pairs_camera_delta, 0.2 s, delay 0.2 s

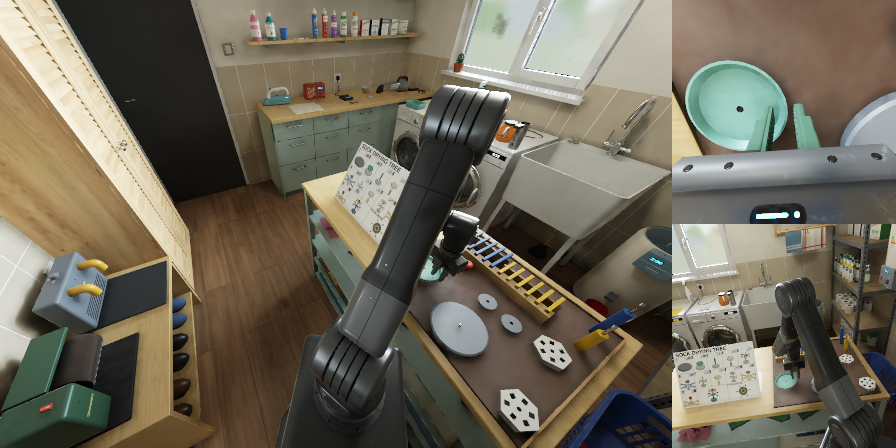R 350 175 801, 0 74 68, 47 60 -65, 22. Base. Camera 712, 0 -74 -68

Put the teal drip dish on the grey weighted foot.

position x=+1 y=+11 z=+9 | base forward=+0 left=+0 turn_left=+0.0
